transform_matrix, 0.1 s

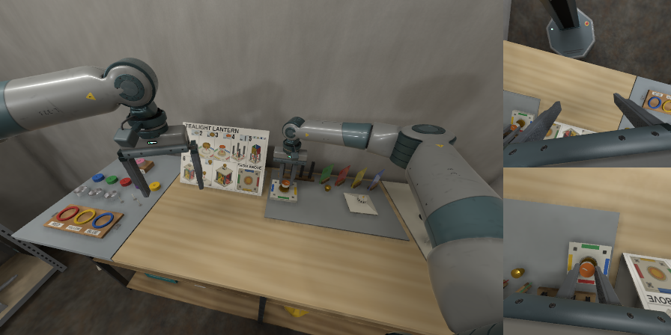R 673 -290 76, 0 0 -100, 42 91 -1, 36. L 510 116 281, 0 0 -100, 0 100 0, 128. Base. Camera 142 -18 612, 77 -16 -62, -21 -98 0
right matrix: -0.908 0.419 -0.003 0.673 0.419 0.908 -0.005 -0.290 0.001 -0.006 -1.000 0.076; gripper: 0.036
left matrix: -1.000 -0.001 -0.002 0.510 -0.001 1.000 0.002 0.116 0.002 0.002 -1.000 0.281; gripper: 0.128
base: 0.000 0.000 0.000

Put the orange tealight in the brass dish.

right matrix: -0.908 0.420 0.003 0.675 0.420 0.908 -0.003 -0.288 -0.004 -0.001 -1.000 0.071; gripper: 0.035
left matrix: -1.000 -0.001 -0.001 0.510 -0.001 1.000 0.001 0.116 0.001 0.001 -1.000 0.281
